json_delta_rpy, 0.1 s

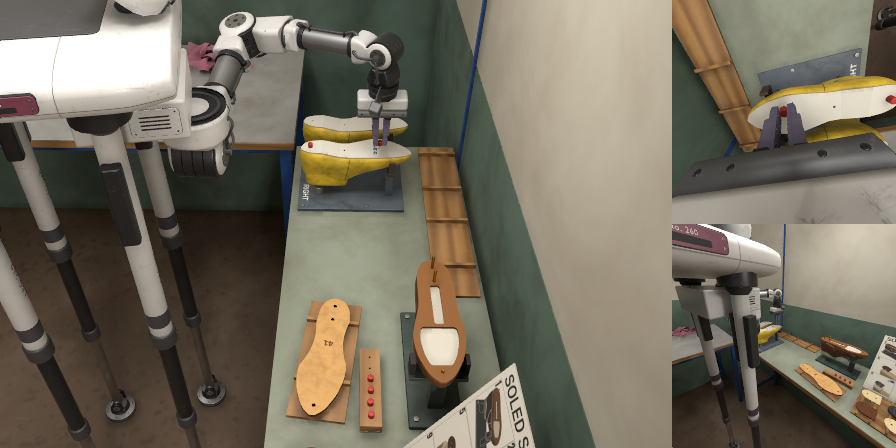R 646 132 202, 0 0 -100, -98 18 0, 10. Base. Camera 345 -1068 1041, 12 73 -67, 99 -16 0

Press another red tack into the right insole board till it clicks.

{"arm": {"position": {"x": 2.1, "y": 7.9, "z": -2.8}, "grip": 0.00}}
